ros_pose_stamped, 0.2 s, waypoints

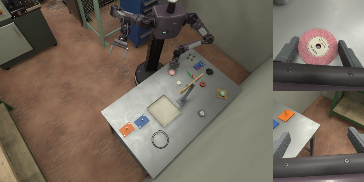R 400 -537 1263, 74 -45 -50, -43 -89 15, 110. L 368 58 838, 68 -31 -67, -41 -91 1, 74. Base. Camera 1304 -603 2352, -45 13 -89, 18 98 5
right_pose: {position: {x: 0.4002, y: -0.5372, z: 1.2627}, orientation: {x: 0.851, y: -0.157, z: 0.468, w: 0.176}}
right_gripper: {position: 0.1100}
left_pose: {position: {x: 0.3681, y: 0.0583, z: 0.8378}, orientation: {x: 0.893, y: -0.193, z: 0.398, w: 0.089}}
left_gripper: {position: 0.0743}
base: {forward: 0.0000, left: 0.0000, turn_left: 0.000}

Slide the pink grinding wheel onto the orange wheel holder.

right_pose: {position: {x: 0.4002, y: -0.5363, z: 1.2631}, orientation: {x: 0.851, y: -0.157, z: 0.469, w: 0.176}}
left_pose: {position: {x: 0.3786, y: 0.0625, z: 0.8683}, orientation: {x: 0.893, y: -0.192, z: 0.397, w: 0.088}}
left_gripper: {position: 0.0601}
base: {forward: -0.0002, left: 0.0006, turn_left: 0.000}
